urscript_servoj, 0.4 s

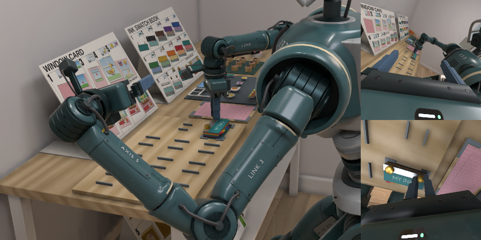R joints 68 56 -73 121 -101 95 30, 384 -222 53, 0 0 -100, 53 -85 0, 16. L joints 27 45 21 96 -48 100 -25, 390 317 311, 8 -99 -7, -94 -10 33, 110. Torso joints 330. Base. Camera -123 1216 652, 37 -85 -37, -92 -38 -5
servoj([1.1846, 0.9837, -1.2701, 2.1061, -1.7666, 1.6571, 0.5203]) # right
rq_move(218) # right
servoj([0.4713, 0.7911, 0.3712, 1.6723, -0.8378, 1.7519, -0.4388]) # left
rq_move(0) # left
set_torso([0.330])
set_base([0.000, 0.000, 0.0000])

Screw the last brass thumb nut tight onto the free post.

servoj([1.1513, 0.9779, -1.2341, 2.1059, -1.7797, 1.6737, 1.4145]) # right
rq_move(236) # right
